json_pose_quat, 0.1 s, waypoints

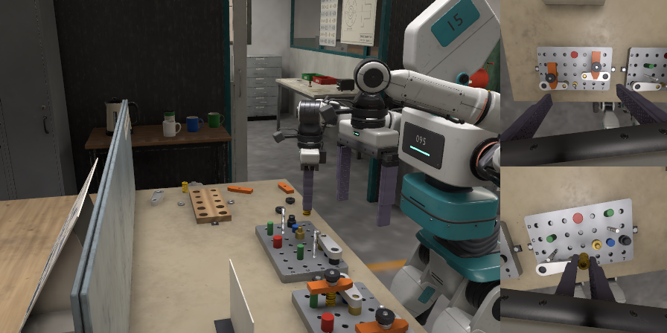R 495 26 998, -1 -1 -100, -29 -96 1, 21. L 499 360 1126, 0 0 -100, 17 -99 0, 128. Base. Camera 890 1137 1476, -20 -93 -30, -98 21 0
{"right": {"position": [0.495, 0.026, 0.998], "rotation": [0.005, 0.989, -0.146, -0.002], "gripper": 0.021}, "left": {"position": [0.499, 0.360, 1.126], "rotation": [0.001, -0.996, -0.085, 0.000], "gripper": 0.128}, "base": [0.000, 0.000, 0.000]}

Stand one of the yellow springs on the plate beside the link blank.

{"right": {"position": [0.499, 0.105, 1.003], "rotation": [0.000, 0.992, -0.126, 0.001], "gripper": 0.000}, "left": {"position": [0.498, 0.361, 1.126], "rotation": [0.000, -0.996, -0.085, 0.000]}}
